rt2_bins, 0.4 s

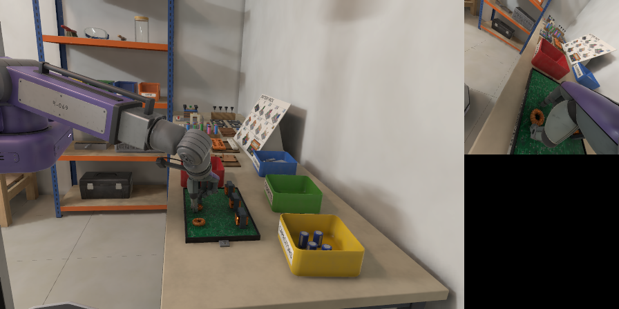R 522 -177 27, 0 0 -100, 41 91 0, 19, tips 15 25 122, 15 83 123, 6 36 86, -9 31 78, -18 32 70. Base. Camera 372 -958 417, 28 92 -28, 96 -28 6

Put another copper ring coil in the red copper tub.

0 128 128 128 128 128 128 255 131 156 114 132 93 121 129 127 125 128 127 126 129 127 125 128 128 128
